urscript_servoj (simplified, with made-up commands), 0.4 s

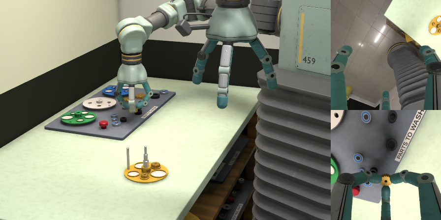R joints 101 108 -111 115 -128 97 53, 237 -565 849, 0 0 -100, -28 96 0, 19, tips 0 -17 132, 15 9 132, -15 9 133. L joints 118 14 -99 78 -101 115 -66, 517 44 1122, 0 0 -100, 0 -100 0, 142, tips 0 82 147, 71 -41 147, -71 -41 147. Torso joints 337. Base. Camera 1269 656 1430, -65 -68 -34, -72 69 -1
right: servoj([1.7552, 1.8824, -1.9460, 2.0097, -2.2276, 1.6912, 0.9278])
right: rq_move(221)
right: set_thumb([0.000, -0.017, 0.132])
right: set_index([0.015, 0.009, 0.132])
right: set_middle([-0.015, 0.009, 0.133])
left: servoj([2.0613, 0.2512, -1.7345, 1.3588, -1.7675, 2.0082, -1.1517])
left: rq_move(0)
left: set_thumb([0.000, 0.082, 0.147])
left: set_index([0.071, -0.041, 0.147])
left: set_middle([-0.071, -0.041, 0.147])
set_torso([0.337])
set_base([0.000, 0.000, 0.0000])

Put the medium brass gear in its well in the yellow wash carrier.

right: servoj([1.7483, 1.6277, -1.9098, 2.1197, -2.2003, 1.7263, 1.1030])
right: rq_move(247)
right: set_thumb([0.000, -0.013, 0.129])
right: set_index([0.008, 0.005, 0.128])
right: set_middle([-0.008, 0.005, 0.128])
left: servoj([2.0615, 0.2511, -1.7342, 1.3594, -1.7675, 2.0081, -1.1508])
set_base([0.000, 0.000, 0.0006])
